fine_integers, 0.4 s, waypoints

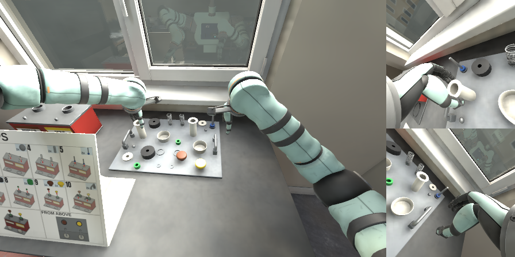R 598 -59 145, 0 0 -100, 100 4 0, 52, tips 13 7 105, 18 72 106, 4 72 105. L 647 294 96, 0 0 -100, -69 -72 0, 47, tips 12 -9 104, 20 -68 105, 5 -68 105. Base. Head 6 30. Camera 192 10 486, 74 9 -67, 10 -99 -2
59842,-5885,14530,21723,22663,-6,5233,1268,712,10464,1774,7188,10556,351,7224,10536,64679,29386,9582,29090,-11738,-14,4663,1245,-883,10437,2016,-6773,10517,527,-6841,10537,0,0,0,1037,5248

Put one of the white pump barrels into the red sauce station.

59828,-5831,14530,21756,22709,17,5241,1278,679,10464,1771,7208,10555,346,7181,10533,64699,29380,9625,29038,-11909,-20,3435,1245,-1383,10437,2016,-6007,10520,525,-6070,10538,5,46,2,1039,5249
